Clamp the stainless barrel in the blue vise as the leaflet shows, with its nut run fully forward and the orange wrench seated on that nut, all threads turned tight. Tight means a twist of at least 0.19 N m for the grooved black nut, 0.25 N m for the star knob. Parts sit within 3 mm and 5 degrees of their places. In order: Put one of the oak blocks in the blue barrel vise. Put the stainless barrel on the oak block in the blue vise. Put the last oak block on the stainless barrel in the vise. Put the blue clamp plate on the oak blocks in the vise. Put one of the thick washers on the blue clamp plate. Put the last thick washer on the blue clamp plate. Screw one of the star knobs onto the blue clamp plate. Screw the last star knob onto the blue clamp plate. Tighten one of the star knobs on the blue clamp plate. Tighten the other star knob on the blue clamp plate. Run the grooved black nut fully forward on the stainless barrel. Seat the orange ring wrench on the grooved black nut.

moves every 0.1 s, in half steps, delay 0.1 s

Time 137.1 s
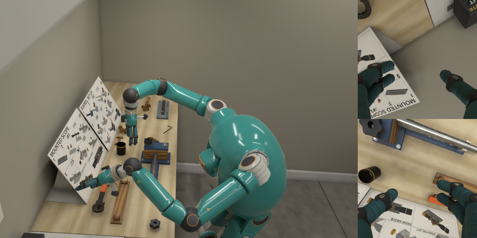C530 R458744617500600500535500406061t500460645i512539647m488539647e490702682 L424746531419557514460465415072t500545645i512456647m488456646e529753496

L533486467563462485500e511528507
L535486467563462485500e511526505
L537488468563462485500e513526507
L539488468562462484500
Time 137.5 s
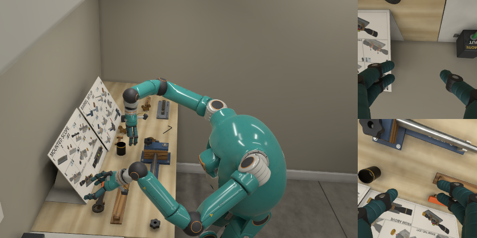C530 R458744617500600500535500406061t500460645i512539647m488539647e490702682 L431743524421557520486514402072t500545645i512456647m488456646e532759497

L541490469562462484500
L543494469563460485500
L545492468562460484500
L547494468562460482500
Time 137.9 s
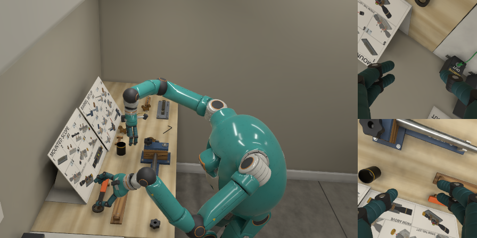C530 R457744617500600500535500406061t500460645i512539647m488539647e490702682 L441741516421556524520562424072t500545645i512456647m488456646e536766499

L551496469562460482500e507526522
L552498472560462482500
L554498472560462482500e511520513
L557500471562460480500e527516482
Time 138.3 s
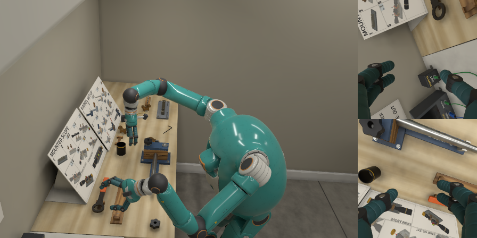C530 R458744617500600500535500406061t500460645i512539647m488539647e490702682 L452739509421555527546583468072t500545645i512456647m488456646e538771503

L560502472562460480500e547514452
L564504473561460480500e558512438
L568502473561460478500e567508436
L570506474561460478500e577504437
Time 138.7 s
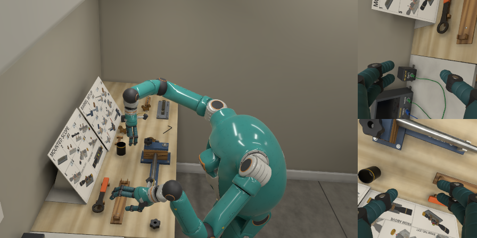C530 R457744617500600500535500406061t500460645i512539647m488539647e490702682 L466740503421554528560577523072t500545645i512456647m488456646e550774491

L572508474561460478500e585502438
L578512474561460476500e585506449
L582512477561460476500e584506461
L584514477560460475500e589506466
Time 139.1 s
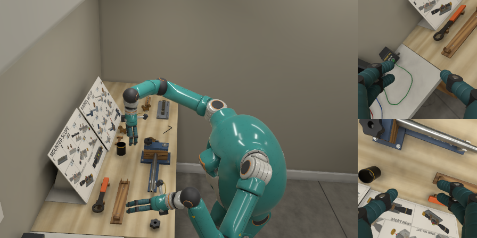C530 R458744617500600500535500406061t500460645i512539647m488539647e490702682 L483742497422555529557545569072t500545645i512456647m488456646e568775480

L588516478558460473500e594502469
L585518482554462474500e590504479
L552510488533476483500e556502489
L517506496
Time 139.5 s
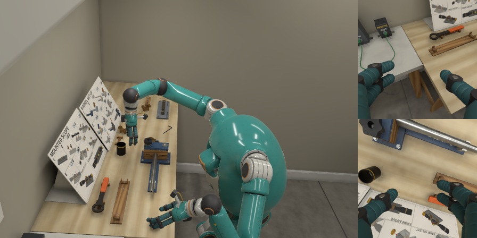C530 R458744617500600500535500406061t500460645i512539647m488539647e490702682 L501746493423557529538503593072t500545645i512456647m488456646e586776476

L500502500502500499500
hold
R504502493
R519514455
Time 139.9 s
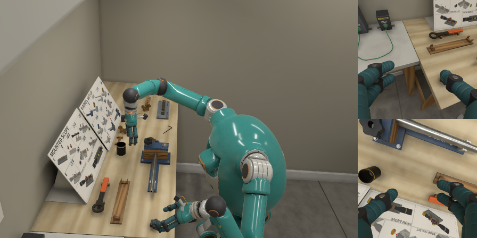C530 R457744617500600500535500406061t500460645i512539647m488539647e490702682 L501746493424557530537500593072t500545645i512456647m488456646e586776476

R533528415
R542536397
R545536394
R544536395e481512417
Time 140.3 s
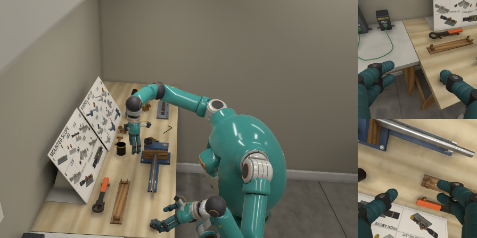C530 R463749602500600500535500406061t500460645i512539647m488539647e486705672 L501746492424557530537500593072t500545645i512456647m488456646e586776476

R542534397e486510414
R542536395e491514409
R542536395e496516406
R544534397498498500500e503516404
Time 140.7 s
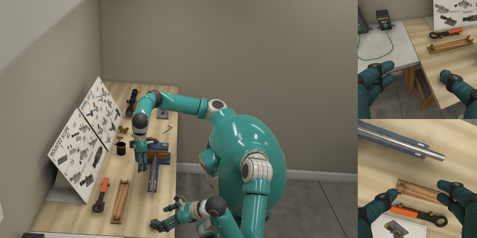C530 R473757579500600501535501406061t500460645i512539647m488539647e483708653 L501746493424557530537500593072t500545645i512456647m488456646e586776476

R544536397e510518401
R542534395e518516401
R544536395e525518399
R544536397e533518399
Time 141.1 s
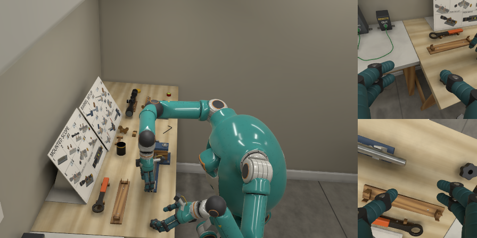C530 R483765554500600500536500407061t500460645i512539647m488539647e486712625 L501746493424557530537500593072t500545645i512456647m488456646e586776476

R544536395e543518399
R542534395e552516397
R540534403e558516405
R524522442500500500500
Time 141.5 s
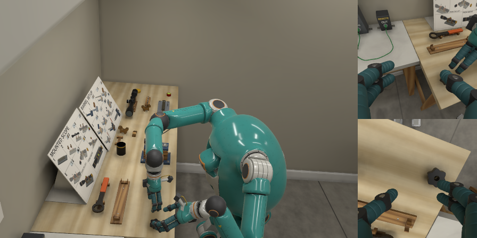C530 R492773531500600500536500407061t500460645i512539647m488539647e497716603 L501746493424557530537500593072t500545645i512456647m488456646e586776476

R509506480
hold
hold
R496538499498498500500t500503500i500497500m500497500
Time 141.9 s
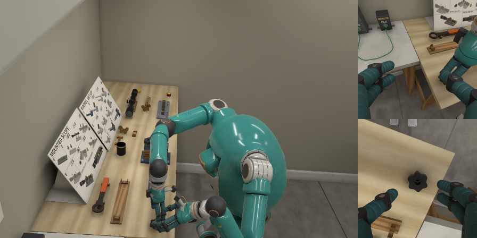C530 R495775526500600501536501407061t500460645i512539647m488539647e499716600 L501746493424557530537500593072t500545645i512456647m488456646e586776476

R497574497498496500500t500504500
R498574500t500503500i500498500
R498548500t500505500i500496500m500496500
R500524500t500500501i500499500m500499500
